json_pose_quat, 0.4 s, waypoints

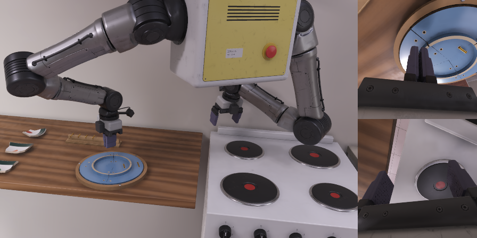R 292 -194 114, 21 3 -98, 1 -100 -3, 94. L 319 273 68, 0 0 -100, -97 -26 0, 3. Base. Camera -875 561 678, 84 -39 -38, -41 -91 5
{"right": {"position": [0.292, -0.194, 0.114], "rotation": [0.015, -0.994, -0.002, -0.106], "gripper": 0.094}, "left": {"position": [0.319, 0.273, 0.068], "rotation": [0.001, -0.793, 0.610, -0.002], "gripper": 0.003}, "base": [0.000, 0.000, 0.000]}

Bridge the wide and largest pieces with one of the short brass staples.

{"right": {"position": [0.293, -0.194, 0.114], "rotation": [0.014, -0.994, -0.002, -0.107]}, "left": {"position": [0.226, 0.291, 0.061], "rotation": [0.000, -0.585, 0.811, 0.001], "gripper": 0.000}}
